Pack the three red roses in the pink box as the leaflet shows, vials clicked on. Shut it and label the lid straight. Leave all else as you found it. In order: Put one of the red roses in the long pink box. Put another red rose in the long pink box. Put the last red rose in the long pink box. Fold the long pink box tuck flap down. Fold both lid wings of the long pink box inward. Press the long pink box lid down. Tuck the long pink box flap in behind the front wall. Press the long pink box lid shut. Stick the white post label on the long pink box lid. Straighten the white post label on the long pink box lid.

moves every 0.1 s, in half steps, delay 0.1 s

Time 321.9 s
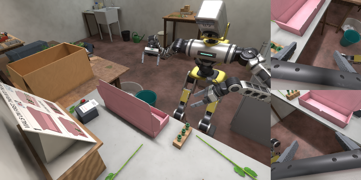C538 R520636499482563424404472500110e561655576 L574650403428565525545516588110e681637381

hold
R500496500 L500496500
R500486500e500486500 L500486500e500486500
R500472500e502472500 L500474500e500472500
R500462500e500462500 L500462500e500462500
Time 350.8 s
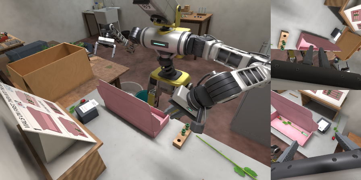C538 R439601475483563424404472498110e476621552 L530598334451580535425441530017e615572360

B498500555
L498500500 B499500547
B499500539
R498500502 L498500500 B499500530
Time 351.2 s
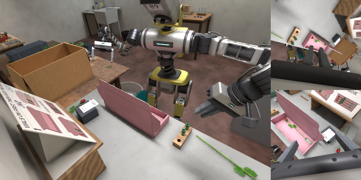C538 R440601457496563422405472483110e466621540 L553598334446580526421441517017e631572372

B500500521
L498500502 B500500511
R500500500 L496500500
hold
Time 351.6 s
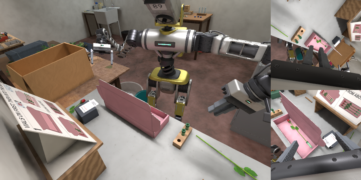C538 R441601452500563422407472477110e463621537 L561598334445580524420441513017e635572375

hold
R500500500
hold
hold
R486506500498502500500
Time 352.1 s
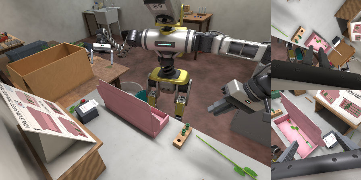C538 R441601452500563422407472478110e463621537 L560598334445580524420441513017e635572375

R470512497494506500500
R444522493488514500500
R422532490482522500500
R400542487480528497500
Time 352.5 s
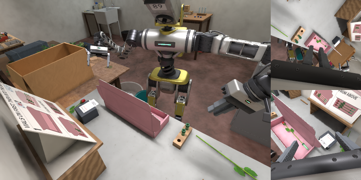C538 R430605451492556417405471490110e467625535 L560598334445580524420441513017e635572375

R386550483478534495460
R383558479480538493460
R387564477484540492460
R393568473488542490460
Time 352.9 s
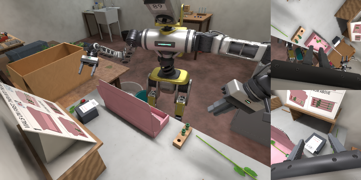C538 R404618446472545415405477519052e469632528 L560598334445580524420441513017e635572375

R397572467492542486474
R403578463496540484500
R407584462502536482500
R413588458509530478500
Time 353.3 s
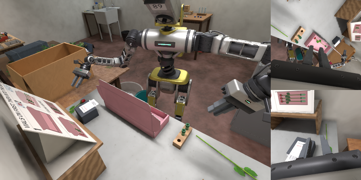C538 R383636438454547425412490547026e463636518 L560598334445580524420441513017e635572375

R419590456515526476500
R425592456521520475500
R431592456525514473500e432480420
R443580462525508475500e438474420
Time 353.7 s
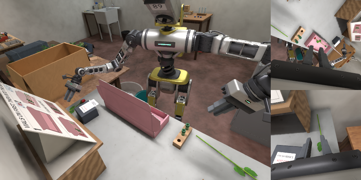C538 R366656427455566440419498558026e449634502 L560598334445580524420441513017e635572375

R457566471523504479500e448468429
R470544481516500486500
R482524490510500492500
R492510496506500496500
